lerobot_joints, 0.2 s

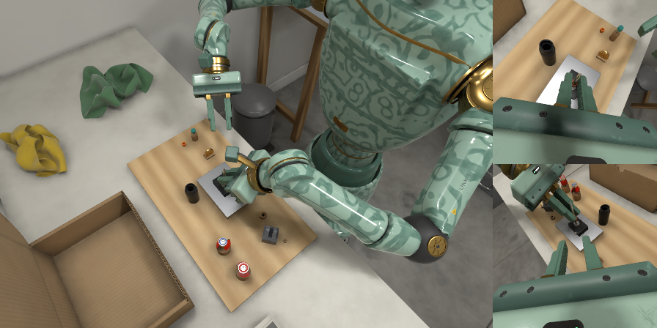R joints 72 53 -60 120 -115 57 -18, 519 -92 137, 38 73 -57, 89 -46 0, 26. L joints 69 26 -54 99 -136 82 -30, 572 9 87, 29 -63 -72, -91 -42 0, 11. Torso joints 260. Base. Camera 729 306 697, -31 -42 -85, -83 56 2
{"right_j1.pos": 72.3, "right_j2.pos": 52.9, "right_j3.pos": -59.5, "right_j4.pos": 119.7, "right_j5.pos": -114.6, "right_j6.pos": 56.9, "right_j7.pos": -17.6, "right_grip.pos": 24, "left_j1.pos": 69.0, "left_j2.pos": 25.8, "left_j3.pos": -53.6, "left_j4.pos": 98.7, "left_j5.pos": -135.5, "left_j6.pos": 81.6, "left_j7.pos": -30.2, "left_grip.pos": 10, "t1.pos": 259.9, "forward.pos": 0.0, "left.pos": 0.0, "turn_left.pos": 0.0}

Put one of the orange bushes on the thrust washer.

{"right_j1.pos": 72.3, "right_j2.pos": 52.9, "right_j3.pos": -59.5, "right_j4.pos": 119.6, "right_j5.pos": -114.5, "right_j6.pos": 56.9, "right_j7.pos": -17.6, "right_grip.pos": 24, "left_j1.pos": 67.3, "left_j2.pos": 25.6, "left_j3.pos": -54.0, "left_j4.pos": 98.0, "left_j5.pos": -136.1, "left_j6.pos": 79.8, "left_j7.pos": -30.5, "left_grip.pos": 7, "t1.pos": 259.8, "forward.pos": 0.0, "left.pos": 0.0, "turn_left.pos": 0.0}
